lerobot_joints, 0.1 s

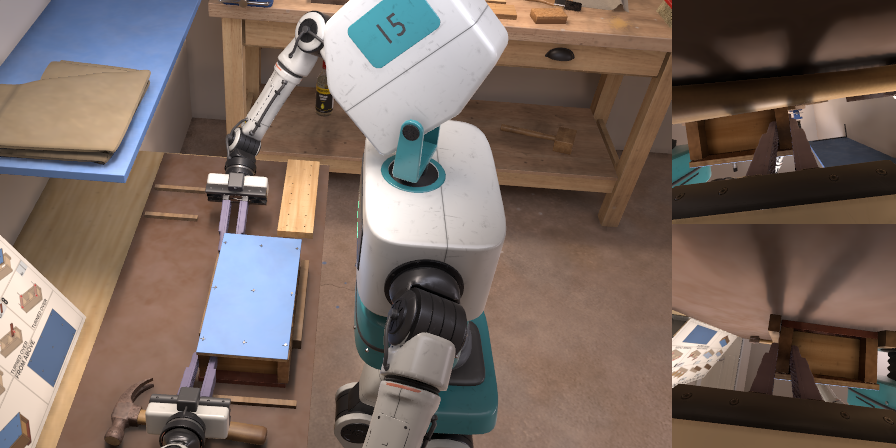R joints -66 129 13 97 27 57 35, 399 -184 908, 0 93 -38, -100 1 1, 20. L joints 23 56 -43 98 136 -59 88, 401 111 908, 0 -97 -25, 100 0 0, 20. Torso joints 369. Base. Camera 201 921 1974, -1 -75 -66, -100 -4 6
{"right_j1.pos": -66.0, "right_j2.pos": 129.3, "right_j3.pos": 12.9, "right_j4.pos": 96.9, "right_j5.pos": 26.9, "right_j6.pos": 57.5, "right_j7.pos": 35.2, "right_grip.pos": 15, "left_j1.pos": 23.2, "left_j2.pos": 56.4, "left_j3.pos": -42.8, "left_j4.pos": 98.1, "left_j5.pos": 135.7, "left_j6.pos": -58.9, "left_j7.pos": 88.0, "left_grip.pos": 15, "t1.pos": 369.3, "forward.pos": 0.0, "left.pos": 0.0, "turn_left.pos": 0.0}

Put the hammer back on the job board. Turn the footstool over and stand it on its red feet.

{"right_j1.pos": -66.0, "right_j2.pos": 129.3, "right_j3.pos": 12.9, "right_j4.pos": 97.0, "right_j5.pos": 26.8, "right_j6.pos": 57.4, "right_j7.pos": 35.1, "right_grip.pos": 33, "left_j1.pos": 23.1, "left_j2.pos": 56.4, "left_j3.pos": -42.8, "left_j4.pos": 98.0, "left_j5.pos": 135.7, "left_j6.pos": -58.9, "left_j7.pos": 87.9, "left_grip.pos": 33, "t1.pos": 369.6, "forward.pos": 0.1, "left.pos": 0.0, "turn_left.pos": 0.0}
